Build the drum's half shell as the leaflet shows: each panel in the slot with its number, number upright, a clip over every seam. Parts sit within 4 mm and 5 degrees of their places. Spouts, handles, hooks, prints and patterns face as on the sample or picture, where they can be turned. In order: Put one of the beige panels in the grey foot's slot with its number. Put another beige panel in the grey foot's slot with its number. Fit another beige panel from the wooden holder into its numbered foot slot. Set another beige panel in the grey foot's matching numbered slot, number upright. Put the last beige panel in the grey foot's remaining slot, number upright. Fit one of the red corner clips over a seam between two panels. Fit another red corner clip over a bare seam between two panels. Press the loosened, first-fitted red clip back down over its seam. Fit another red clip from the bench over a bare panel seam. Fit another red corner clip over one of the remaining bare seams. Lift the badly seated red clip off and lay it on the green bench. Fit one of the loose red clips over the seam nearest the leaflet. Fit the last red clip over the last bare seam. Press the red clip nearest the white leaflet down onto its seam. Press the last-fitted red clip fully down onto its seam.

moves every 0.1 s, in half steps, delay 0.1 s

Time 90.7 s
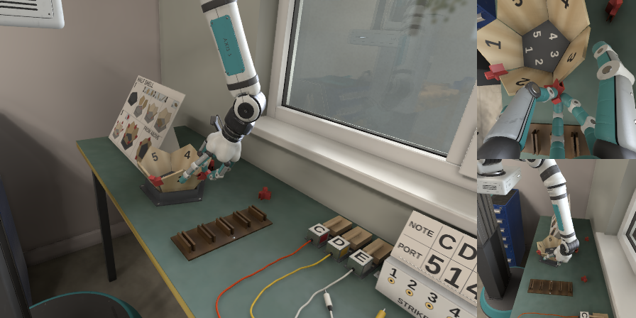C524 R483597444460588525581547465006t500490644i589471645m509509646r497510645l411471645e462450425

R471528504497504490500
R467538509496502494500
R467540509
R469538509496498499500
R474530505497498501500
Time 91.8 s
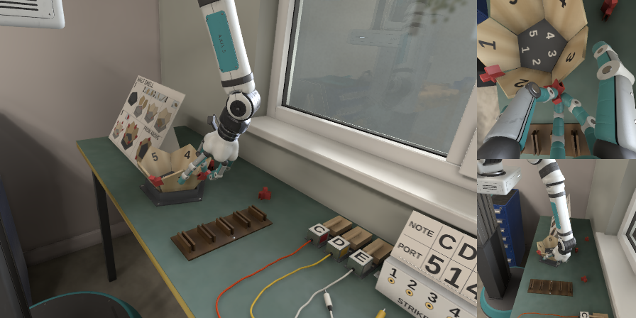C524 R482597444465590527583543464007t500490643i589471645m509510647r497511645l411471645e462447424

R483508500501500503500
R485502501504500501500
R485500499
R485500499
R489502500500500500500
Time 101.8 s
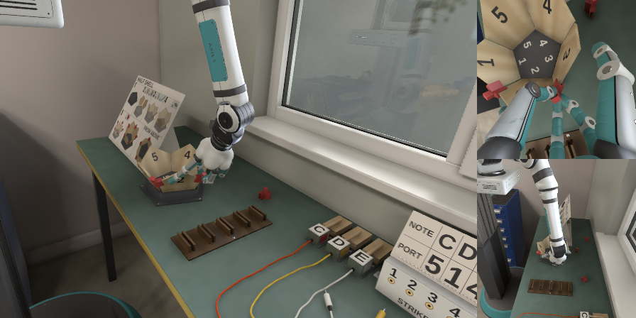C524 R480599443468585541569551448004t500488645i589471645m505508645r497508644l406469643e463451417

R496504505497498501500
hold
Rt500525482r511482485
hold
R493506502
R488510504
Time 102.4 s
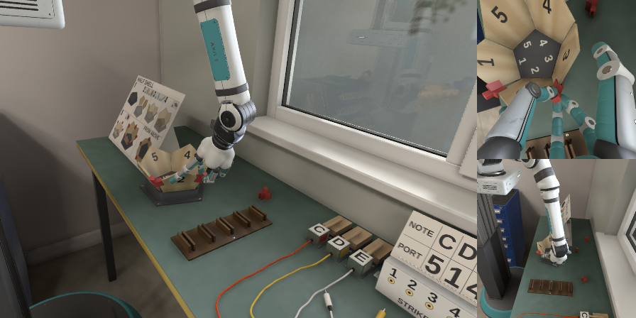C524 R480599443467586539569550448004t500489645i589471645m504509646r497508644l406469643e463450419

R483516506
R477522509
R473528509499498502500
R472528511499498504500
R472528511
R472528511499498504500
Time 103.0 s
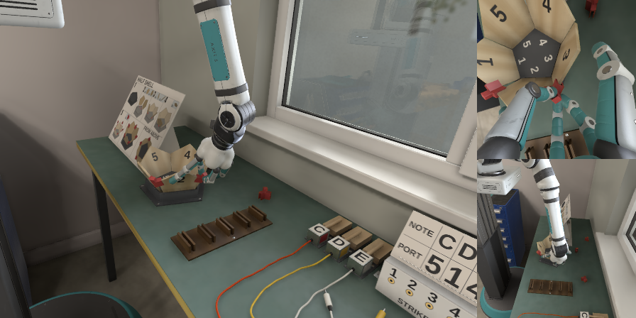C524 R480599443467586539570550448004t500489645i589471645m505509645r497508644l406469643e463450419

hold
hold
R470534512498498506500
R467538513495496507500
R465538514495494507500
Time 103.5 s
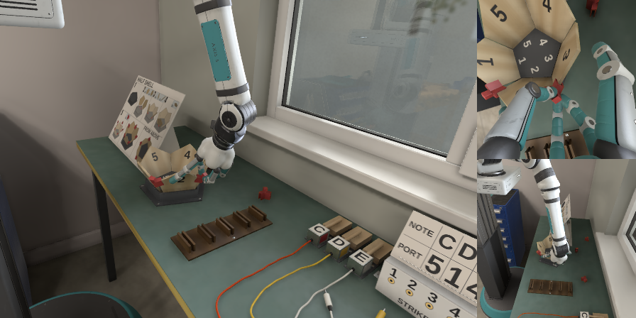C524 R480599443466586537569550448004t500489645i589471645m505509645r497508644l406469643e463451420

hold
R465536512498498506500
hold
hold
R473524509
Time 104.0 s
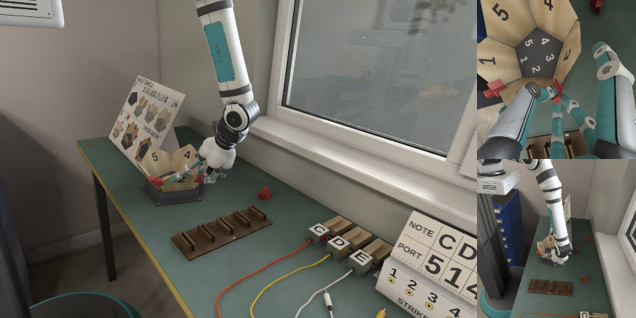C524 R480599444463586534569550448004t500489644i589471645m505509645r497508644l406469643e463452421

R481514506502500501500
R489506502
R492498499503502499500
R494496498
R494496498501502498500
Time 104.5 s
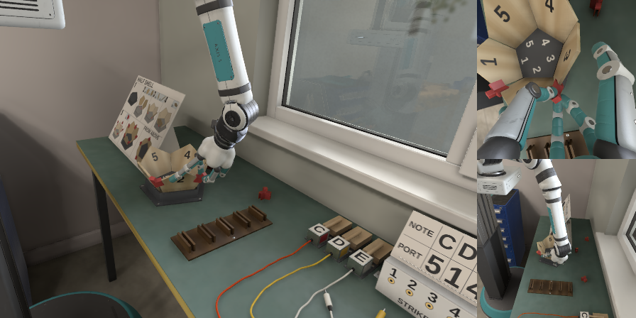C524 R480599444463586536569551449004t500489645i589471645m504510646r497509644l406469643e463451420

R496498499t500521486i499500501m490482486r508485488
R497500501t500518489m491484489r507487491
hold
Rt500518488i501500500
Rm491483488r507486490
R496502499501500498500
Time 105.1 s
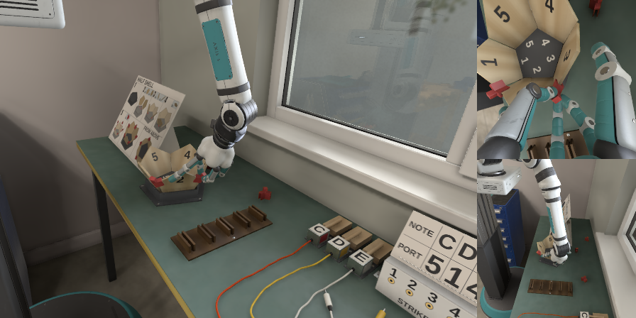C524 R480599443464586536569550448005t500489645i588471646m504510646r497509645l406469643e463450420

hold
Rt500519487m490482487r507485489
Rt500505495m499497497r499501499
Rt500490498m504506500r496506500
hold
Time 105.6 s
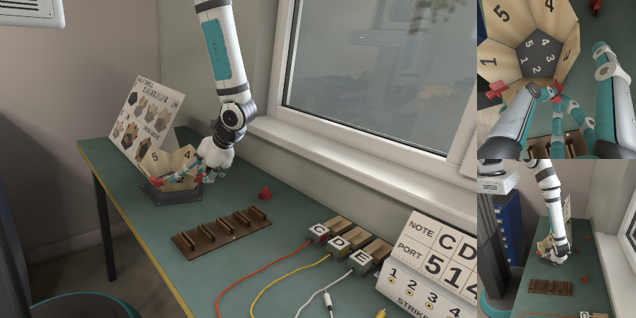C524 R479599443465586536569550448007t500488645i589471645m505511646r497511645l406469643e463450420

Rt500489498m504506500r494505500
Rt500490502m505506500r495505500
Rt500494503m506506500r494506500
Rm506505501r494506502
Rt500500502
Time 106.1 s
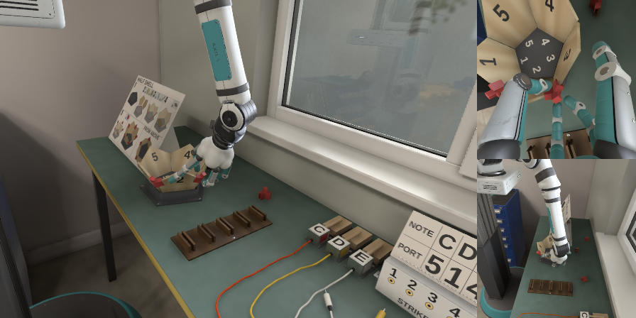C524 R479599443465586536569550448032t500473645i589471645m512519646r488519644l406469643e463451420

hold
hold
hold
R509478493
R518460487
R512470490
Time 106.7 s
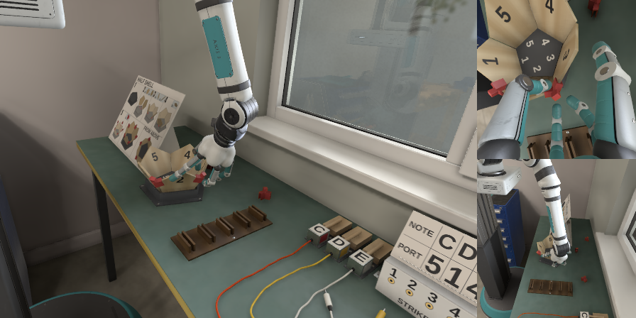C524 R481596442465586536570550448036t500473647i589471645m515522646r485522646l406469643e462449419

R501490496
hold
hold
R498498499i509497494l494498496
Ri511496493l497499498
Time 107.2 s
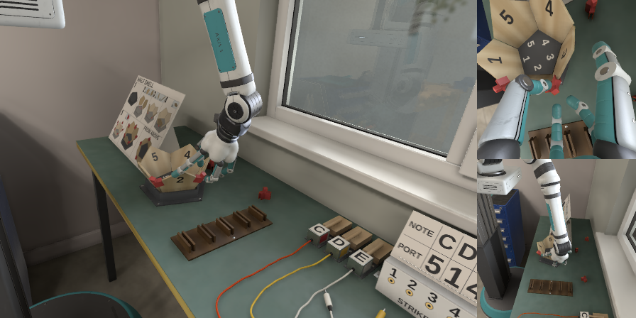C524 R482594442465586536569550448036t500473647i590471645m515522646r485522646l406469643e462447418

Ri512496492l507502504
Ri512496491
Ri511497491l506502503
Ri509497492l503501501
hold
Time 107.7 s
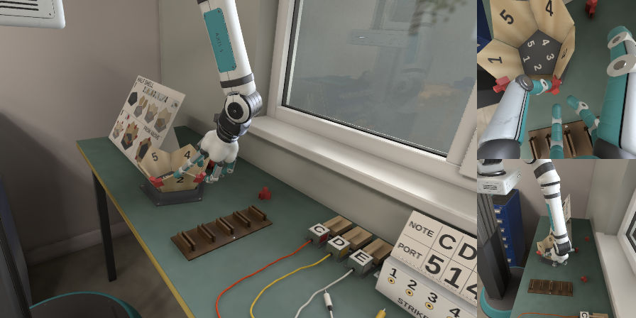C524 R482594442465586536569550448037t500473647i607465633m515522646r485522646l414472648e462446418

Rl496499498
hold
hold
Rl493498497
Rl497499499
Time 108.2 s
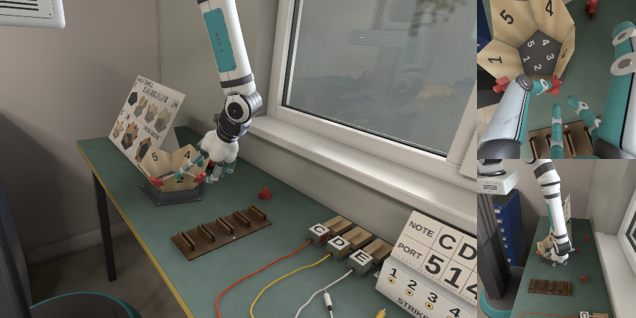C524 R482594442465586536569550448037t500473647i610464630m515522646r485522646l415472648e462446418

Rl500500499
Rl503501501
Rl499500500
Rl495499498
hold
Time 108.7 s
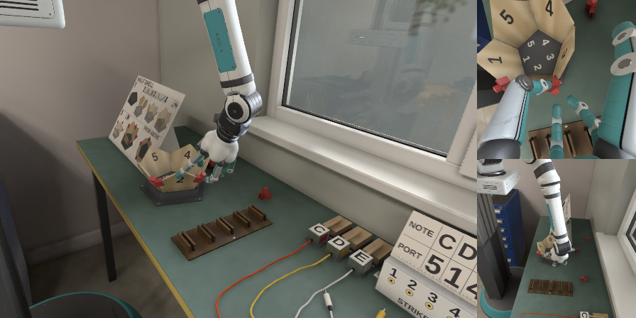C524 R482594442465586536569550448037t500473647i610464630m515522646r485522646l417473649e462446418

Rl498499499
Rl501500500
Rl502501501
Rl503501501
Rl505501502
Rl494498496
Rl497499498
Rl506502502
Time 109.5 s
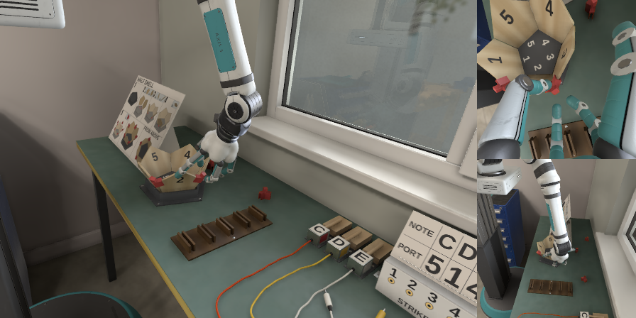C524 R482594442465586536569550448037t500473647i610464630m515522646r485522646l414472648e462446418

Rl512504504
hold
Rl507502502
Rl506502501
Rl506502501
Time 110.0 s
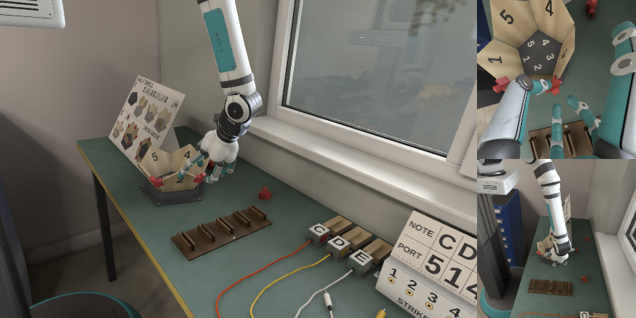C524 R482594442465586536569550448037t500473647i610464630m515522646r485522646l426476651e462446418

Rl505502500
Rl505502500
Rl505502500
Rl505502500
Rl505502499
Rl497499497
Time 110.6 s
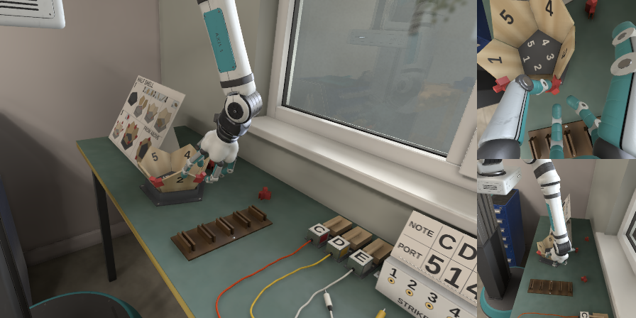C524 R482594442465586536569550448037t500473647i610464630m515522646r485522646l436479652e462446418

Rl505501499
Rl507502499
Rl510503500
Rl508503499
Rl506502498
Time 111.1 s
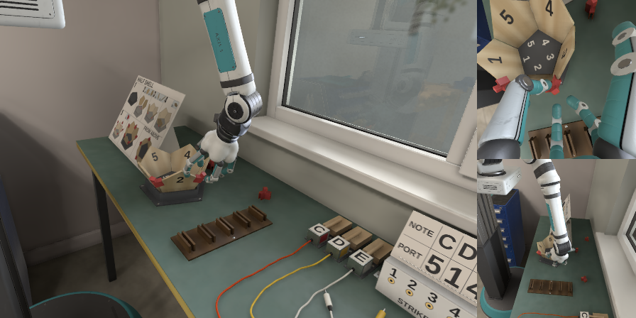C524 R482594442465586536569550448037t500473647i610464630m515522646r485522646l444482650e462446418

Rl505502498
Rl505502498
Rl504501498
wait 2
R500498500495502507500
R501498503489502513500
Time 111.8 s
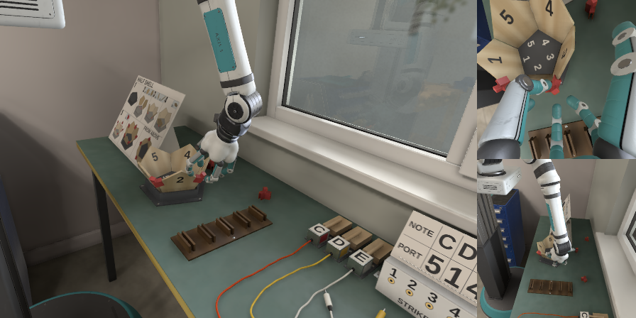C524 R482594442465586536569550448037t500473647i610464630m515522646r485522646l453485646e462446418

R500498504481502516500
R500498504478502517500
R500498504477502515500
R501496503476502512500
R499498502479502511500
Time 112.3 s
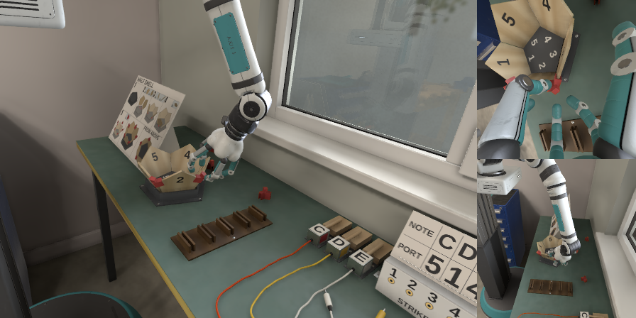C524 R483593442453585523561550438037t500473647i610464630m515522646r485522646l453485646e462451424

R499498502484500509500
R497498501490500503500
hold
hold
hold
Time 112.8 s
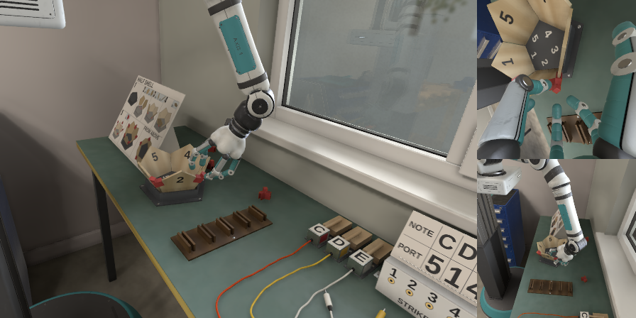C524 R483593442448585512558545432037t500473647i610464630m515522646r485522646l453485646e462453428

R495508502500498500500
R487516506
R485520507503498499500
R485518505503496499500
R491510501
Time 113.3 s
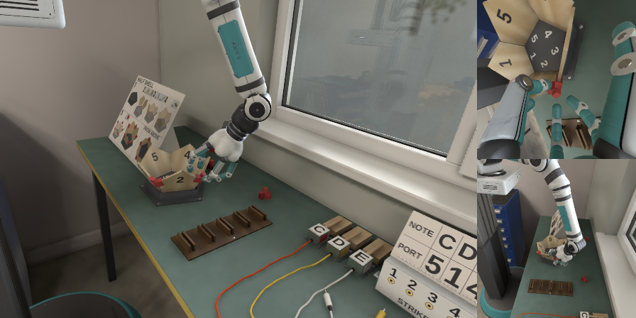C524 R481596443448585512559545433037t500473647i610464630m515522646r485522646l453485646e462455429

R496502500
Rl500501501
hold
Rt500510500m496494500r504494500
Rt500514499m494491498r505491498l500501501
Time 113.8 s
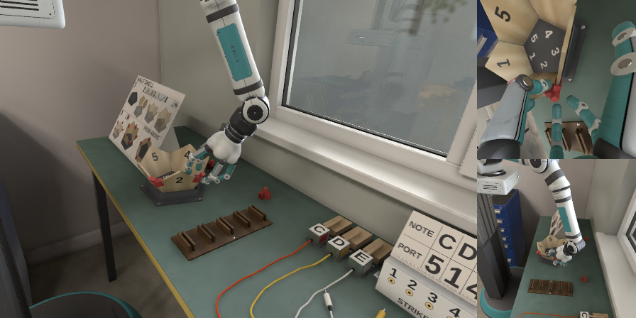C524 R480598444448585512559546434036t500474647i610464630m515521647r485522646l453485647e462456429

Rt500519493m491487492r508487492
Rt500522489m491488492r509488492
Rt500521488m491488491r509488491l500500501
R498502499m492489491r508488491l499499500
Rm492488490l499497500
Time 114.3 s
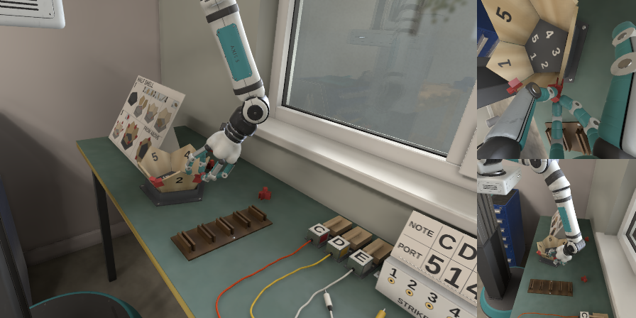C524 R480598444447584511559546434009t500489645i610464630m507510641r492513643l454486647e462456430

Rr506488492l498496499
Rl498495499
Rm493489491l497495500
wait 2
R498504499501502496500
R498504499503504493500l501506501
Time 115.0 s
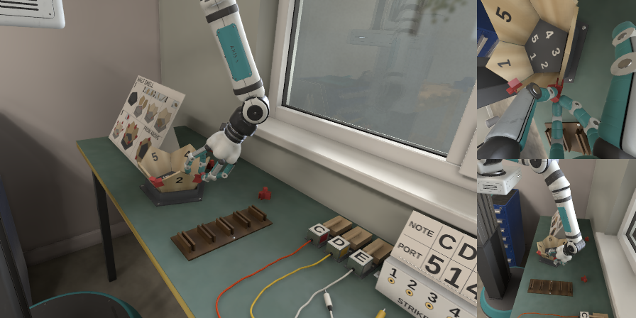C524 R480598444448584512559546434009t500489645i610464630m507510641r492513642l453482646e462456430

R497502497504508484500l502509502
R499498497506512479500l503512503
R500496496510516474500l504512502
R500494494511516472500l500507502
R501492492508512473500l493499503
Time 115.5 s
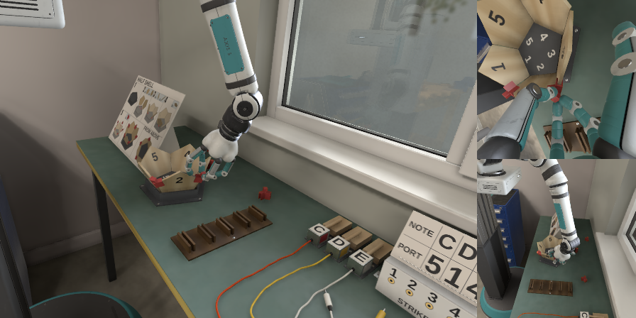C524 R480597444459589520560542432009t500489645i610464630m508510641r493513642l460492646e462449427

R503490493505510476500
hold
hold
hold
Rt500504496m502503499r496504500l492487500
